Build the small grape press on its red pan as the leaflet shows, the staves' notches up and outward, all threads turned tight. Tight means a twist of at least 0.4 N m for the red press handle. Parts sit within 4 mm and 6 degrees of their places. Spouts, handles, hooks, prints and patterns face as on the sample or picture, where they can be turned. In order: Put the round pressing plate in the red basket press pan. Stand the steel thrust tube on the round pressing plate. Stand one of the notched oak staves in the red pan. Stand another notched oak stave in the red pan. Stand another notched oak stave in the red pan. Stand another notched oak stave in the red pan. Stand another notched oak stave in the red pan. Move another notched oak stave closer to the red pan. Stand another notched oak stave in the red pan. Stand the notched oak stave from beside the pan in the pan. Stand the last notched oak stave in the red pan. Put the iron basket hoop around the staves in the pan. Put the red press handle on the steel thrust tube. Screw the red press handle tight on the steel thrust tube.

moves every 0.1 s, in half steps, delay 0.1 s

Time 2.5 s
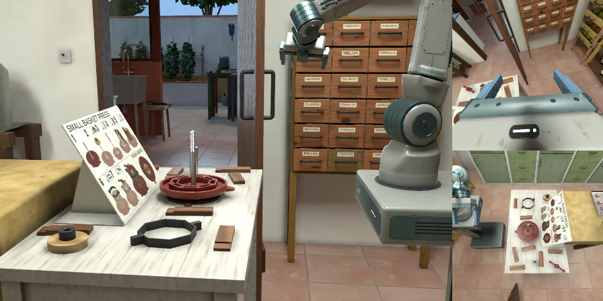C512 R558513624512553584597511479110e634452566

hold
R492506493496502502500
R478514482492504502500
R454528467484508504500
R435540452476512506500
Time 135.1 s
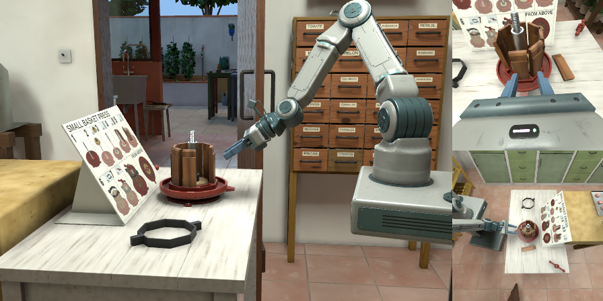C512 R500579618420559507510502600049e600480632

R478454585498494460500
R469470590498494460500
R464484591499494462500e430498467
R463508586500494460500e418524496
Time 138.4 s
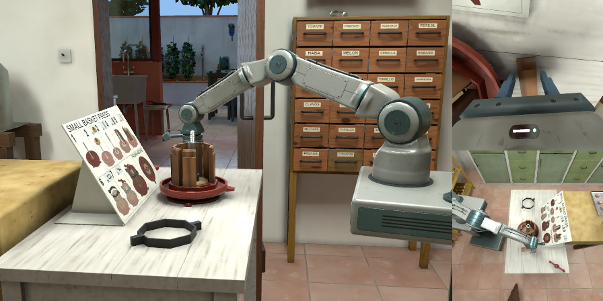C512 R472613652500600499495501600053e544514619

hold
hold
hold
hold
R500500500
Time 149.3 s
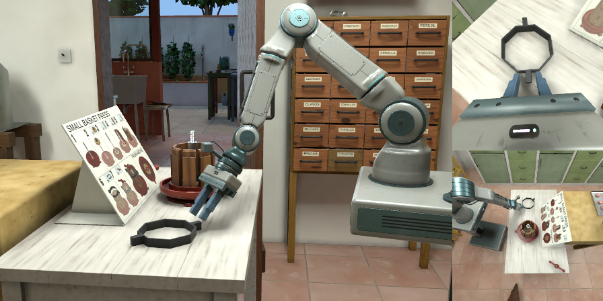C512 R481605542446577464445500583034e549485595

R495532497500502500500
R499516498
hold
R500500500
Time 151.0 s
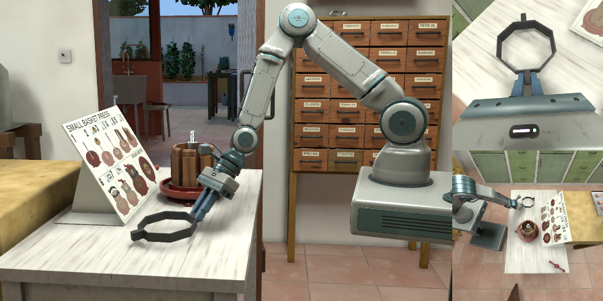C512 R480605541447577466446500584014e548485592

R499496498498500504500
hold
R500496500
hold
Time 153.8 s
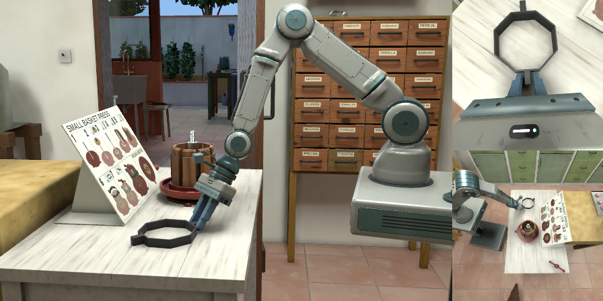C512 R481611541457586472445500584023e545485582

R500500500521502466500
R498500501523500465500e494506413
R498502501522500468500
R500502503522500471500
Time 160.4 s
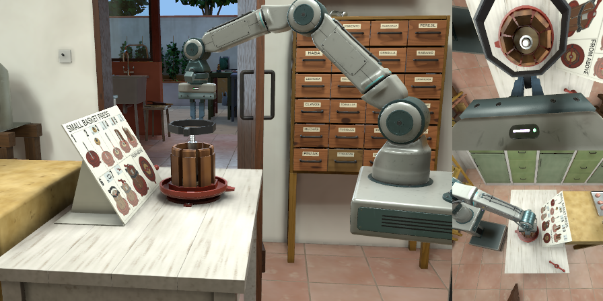C512 R477563631499600495401499514013e557479599

R501540507e489516515
R502520499497498500500e494510508
R502504499e497506505
Re498502504
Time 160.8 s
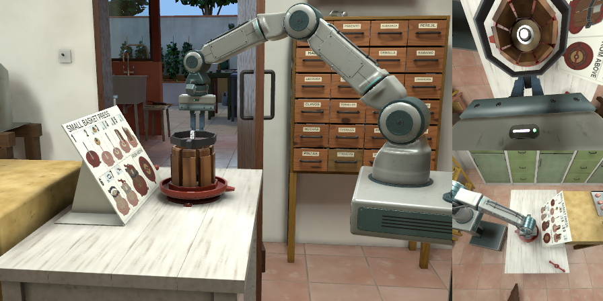C512 R477571633499600495401500511013e555483602

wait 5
R502496499497500500500
hold
R500496497
hold
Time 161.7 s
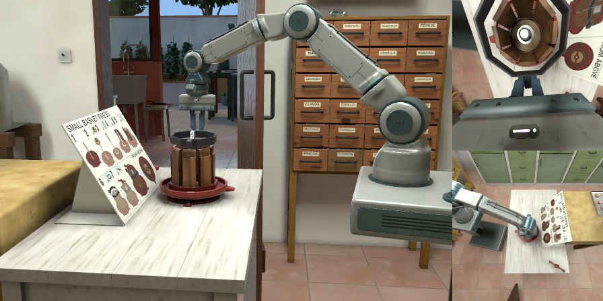C512 R477571633499600495401500511013e555483602

hold
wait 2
R502500499497502500500
R500504497494502500500
R500508497494502500500
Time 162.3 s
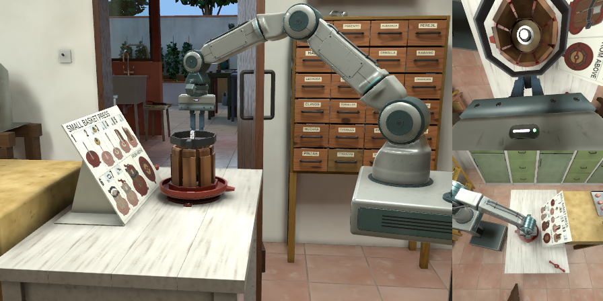C512 R477571633499600495401500511013e554483602

R499508498
R499510498
R500510497494502500500
R500508497
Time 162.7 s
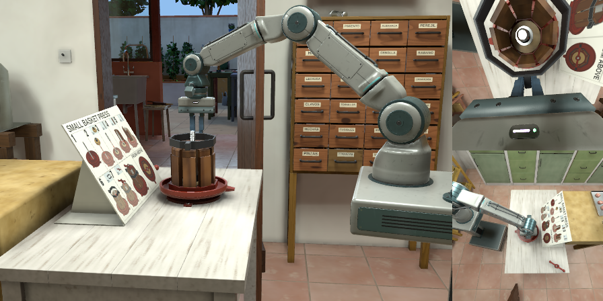C512 R477573633500600494401500512013e554484603

R500506500
R500508500
R502508499
R502508499
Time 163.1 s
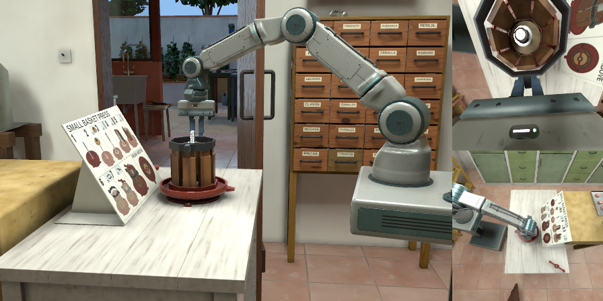C512 R477575633500600492401501513013e553486604

R502508499
R500508500
R500508500
R500508500
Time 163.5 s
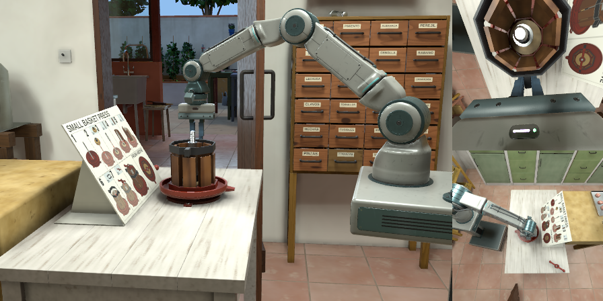C512 R477578633500600492401501513013e552486604

R500508497
hold
hold
hold
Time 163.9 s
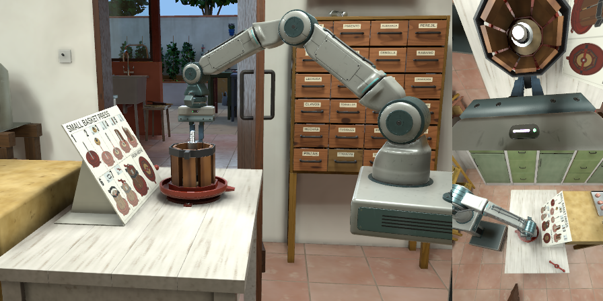C512 R477580633500600492401501513013e552487604

hold
R502498499
R502502499
hold
hold
R500498500
hold
hold
hold
R500496500
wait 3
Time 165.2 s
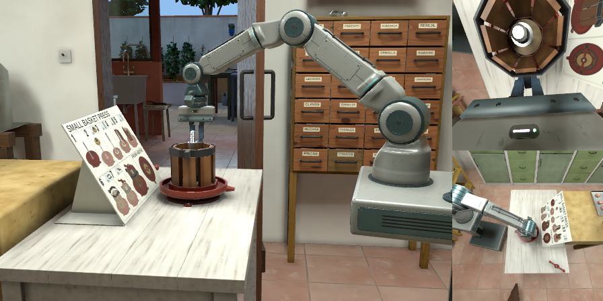C512 R477580633500600492401501513013e552487604

hold
R500500500500500500512
hold
R502500499
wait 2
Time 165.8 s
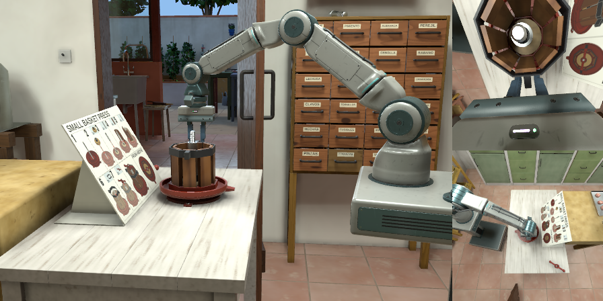C512 R477580633500600493401501513025e552487604

hold
R501488507
R504474517500498500500
R507458536500492500500
R513452555502486499530
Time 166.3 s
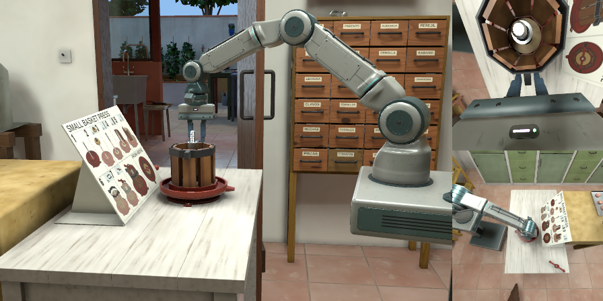C512 R477577634500600492401501513025e552487604

R522466578503476500500
R531486592503468500500
R537512600503464497500
R536528598503462497500
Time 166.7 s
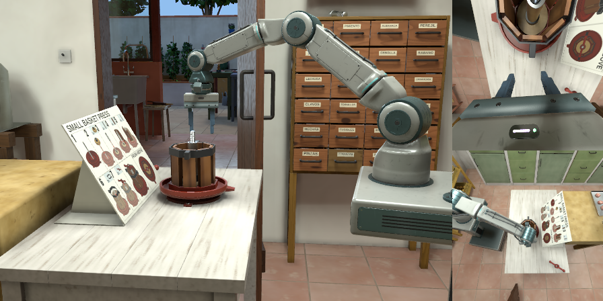C512 R481570649500600494400500497055e555488610

R535544594503462500500
R534548592503464500500
R531554589503464500500
R527556587503464500500
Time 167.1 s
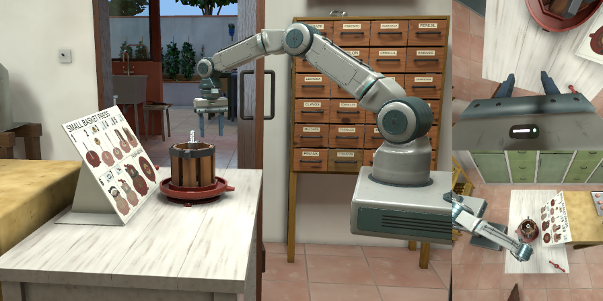C512 R488578669502600496404500471055e557496621

R525558589504464502500
R524558587504464502500
R522556581504466502500
R520552573503470500500
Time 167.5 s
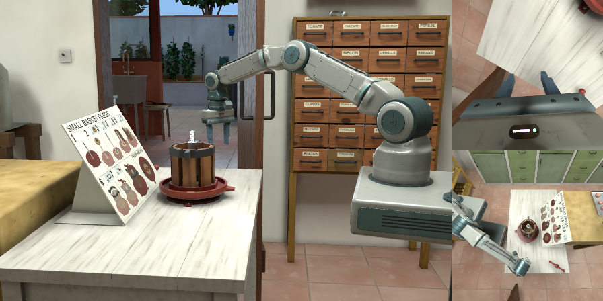C512 R494590687501600498415500447055e557509631

R514538556503478500500
R510526539503484500500
R506510519
hold
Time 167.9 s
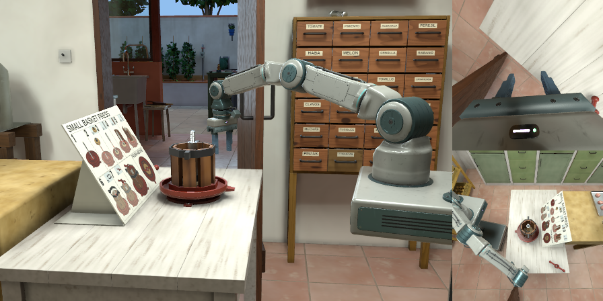C512 R497599699500600500425500433055e557522637

R500500500
hold
B501500500
B507500502
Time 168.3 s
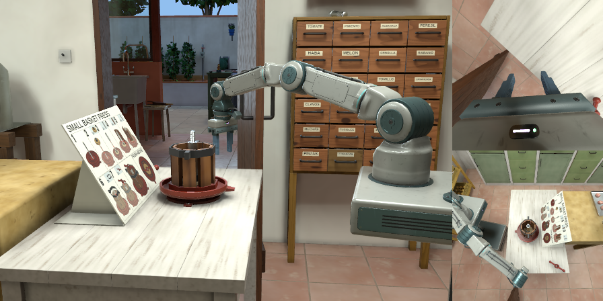C512 R497599700500600500426500433055e557523637

B518500506
B533500511
B546501516
B555501519
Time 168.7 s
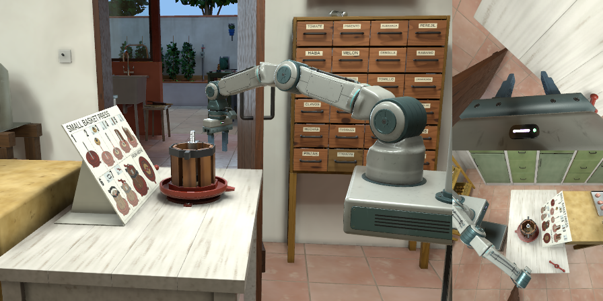C512 R490599701500600500427500432055e551523639

B561501520
B565501520
R500500500 B566502520
B563502520
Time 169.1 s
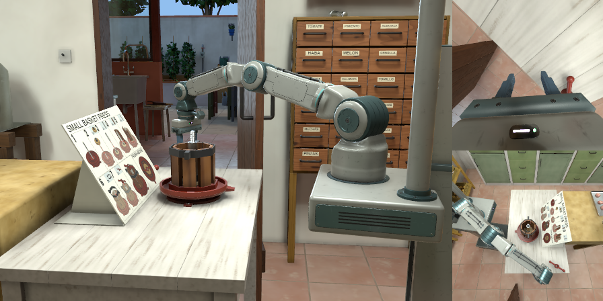C512 R459599700500600500430500428055e523523641

B556501516
B547501512
B536501509
B523501507
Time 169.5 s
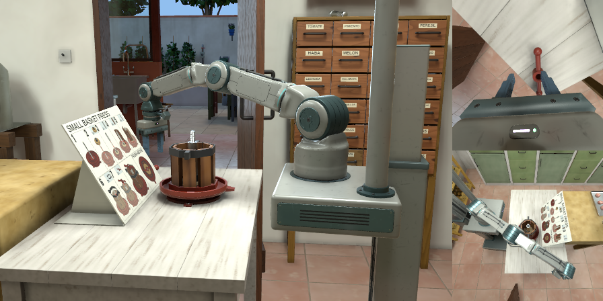C512 R430599699500600500434501425055e497523643

hold
hold
hold
hold
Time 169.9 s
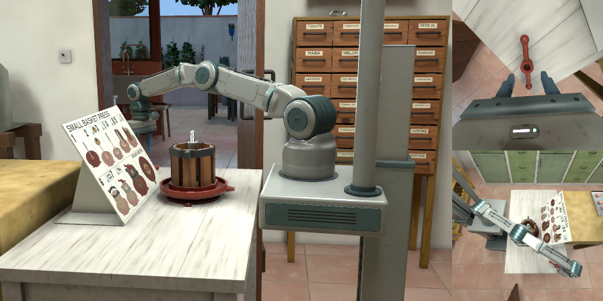C512 R423599698500600500435500424055e490523643

hold
hold
R500502500 B500500500
R501514497
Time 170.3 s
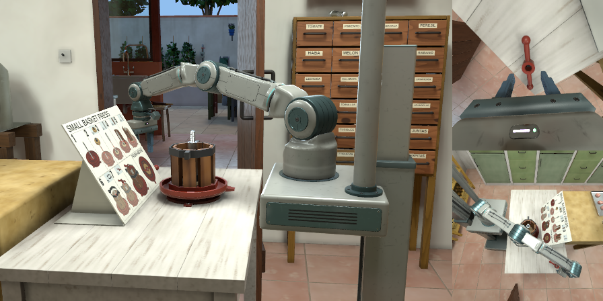C512 R423599698500600500435500424055e490523643

R502528496
R502538496
R502542496
R502540496498502501500
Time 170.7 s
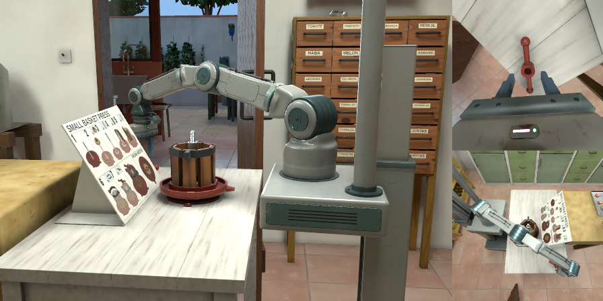C512 R423604697500600500435500424055e490524643

R501534497
R500526500500500500500
R500522500
R500514500
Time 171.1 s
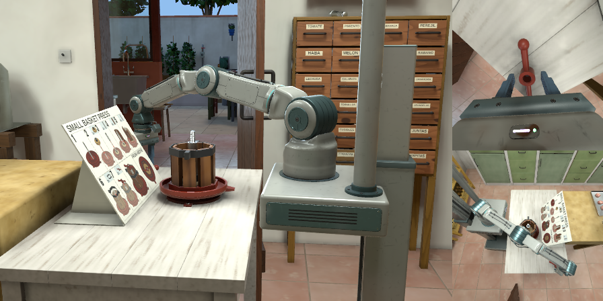C512 R423611697500600500434500425055e490527644

hold
hold
R500498500500500500467
hold
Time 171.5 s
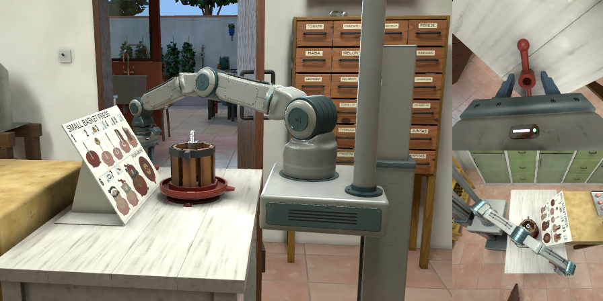C512 R423613697500600500434500424055e489528644

hold
hold
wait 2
R502482499
R506462494500504500500
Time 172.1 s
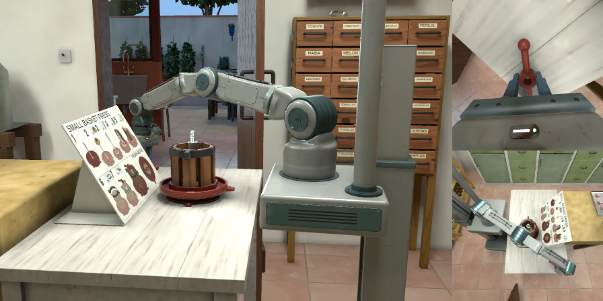C512 R423613697500600500434500424033e489528644

R516434480501510502500
R529418464501516502500
R538408449501520502500
R542412439501522502500
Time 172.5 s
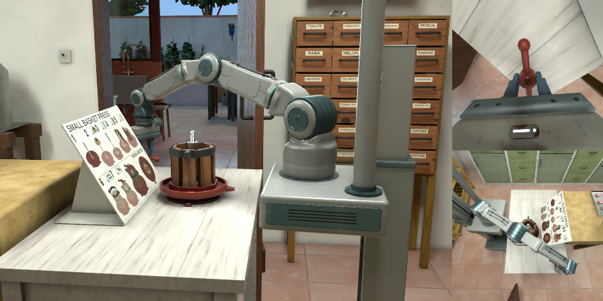C512 R426602693499600501430500429033e493513642

R543418431501522502500
R544424425501522502500
R547428422501522502500
R546432420500522500500
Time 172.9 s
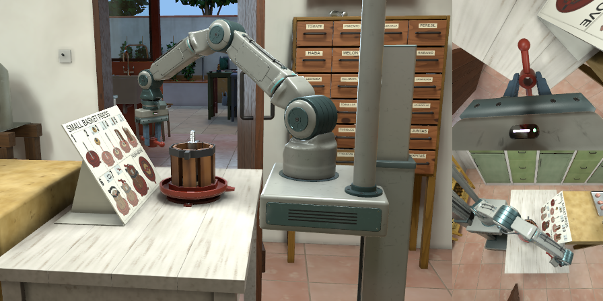C512 R435585679498600502420500440033e502489632

R546434417498522501500
R546436417498522501500
R548438416500522500500
R547438414499522498500
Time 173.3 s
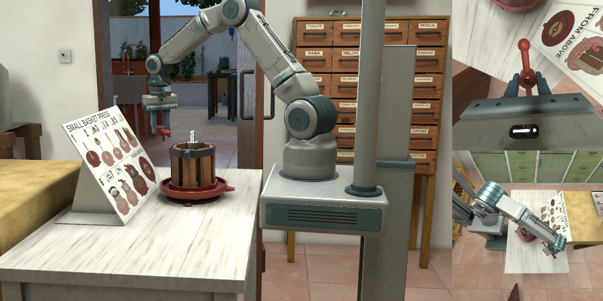C512 R444571663498600503411500454033e512472618

R547440412497522499500
R550442412497522499500
R552446411497522499500
R553450410497522499500
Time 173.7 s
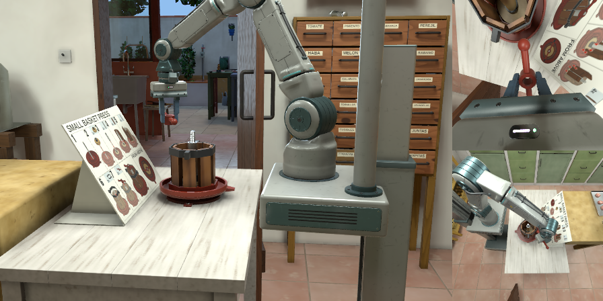C512 R454559645499600503405500468033e524460604

R556462411497522499500
R558476409497522499500
R557500415497520499500
R552522426497518499500
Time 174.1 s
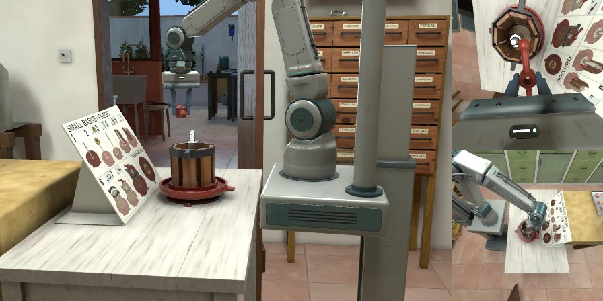C512 R466552626500600502401500484033e538453591

R537532447497512499500
R519530471497508499500
R507516488
hold
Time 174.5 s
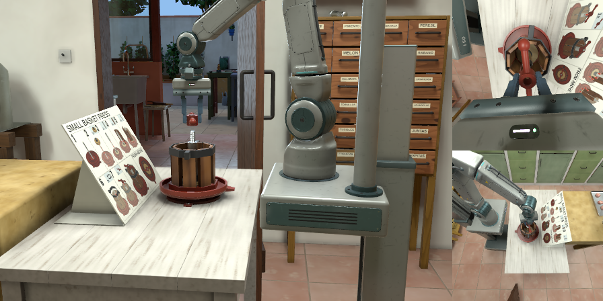C512 R474557615500600500400500494033e544452586

hold
R500498500
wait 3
R501508497
R499516496498502501500
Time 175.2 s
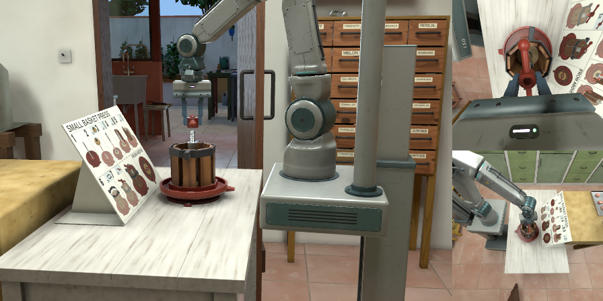C512 R475558615500600500400500494033e544452586

R499524496
R499524498
R500524500
R500520500
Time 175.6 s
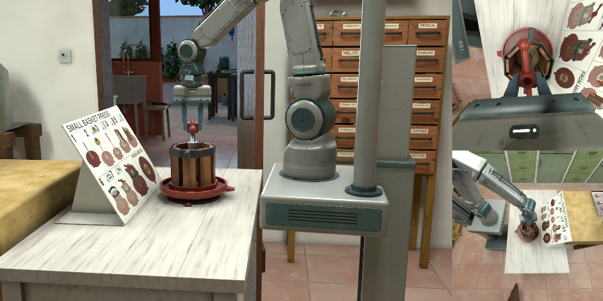C512 R475562614500600499400500495033e542452587

R500516500
R500510500500506500500
R500504500500538500500
R500500500499576503500
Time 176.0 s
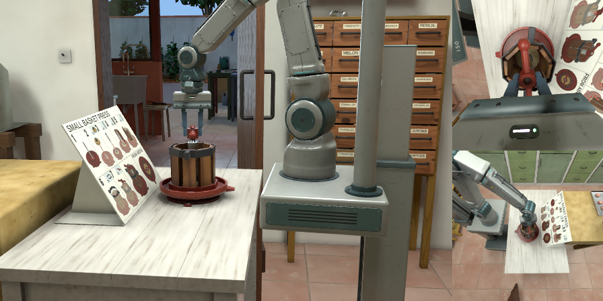C512 R475566614500600499400500496034e540453588

R500500500499602503500
R500500500499612503500
R500500500501616504500
R500500500501616504500
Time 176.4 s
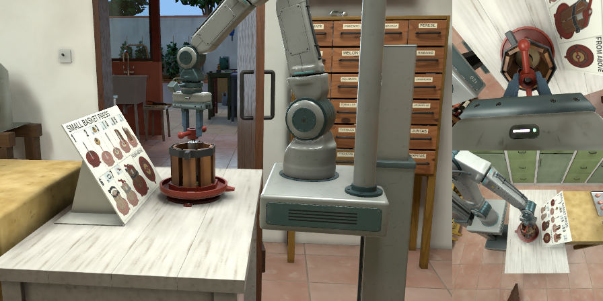C512 R475566614501600499418501557033e539453588

R500500500501614504500
R500500500501604504500
R500500500502566503500
hold
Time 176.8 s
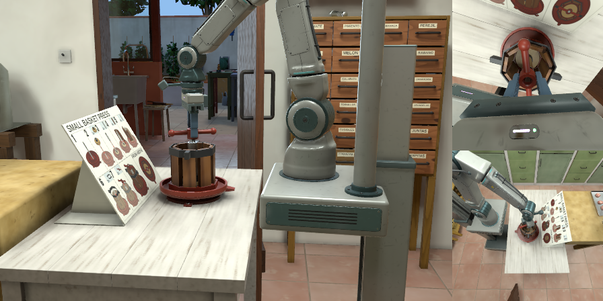C512 R475566614500600499484501599033e539453587

hold
hold
R500502500501500502540
R500502500501500502540
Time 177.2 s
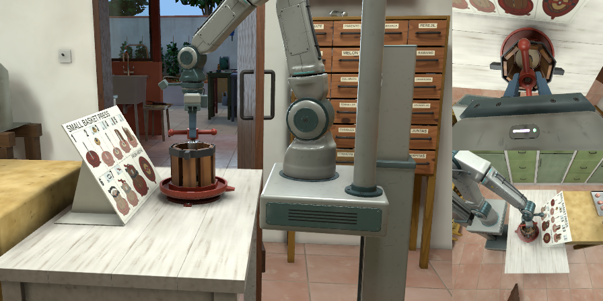C512 R475566614500600499495501600033e539452587

R500502500503500501540
R500500500502500499537
hold
R500500500500500500500
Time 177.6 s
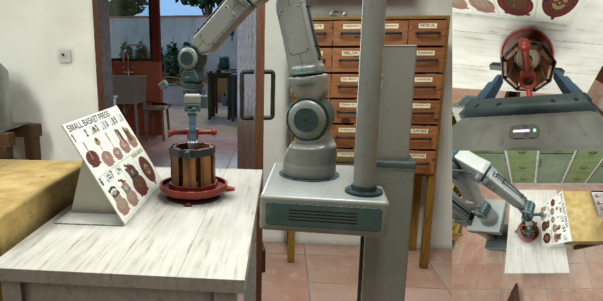C512 R475566614500600500495500600110e539452587

R493498507
R482498519
R468498535
R456498546
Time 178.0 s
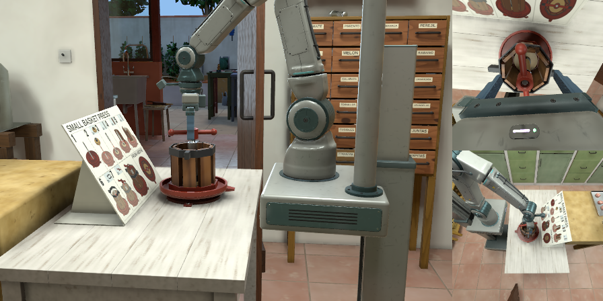C512 R472566616500600500495500600110e538453588

R459498558e461514535
R472500571
R498500578
R523500576
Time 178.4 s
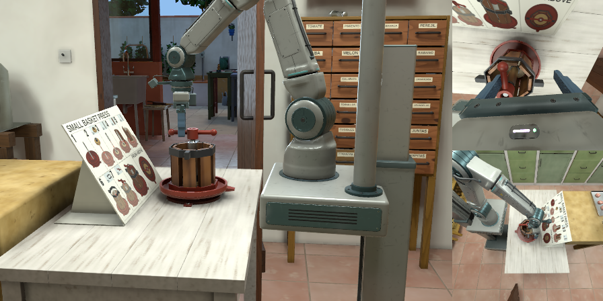C512 R465566628500600499495501600110e530456594

R549502554
R570500526
R575500494
R565502464
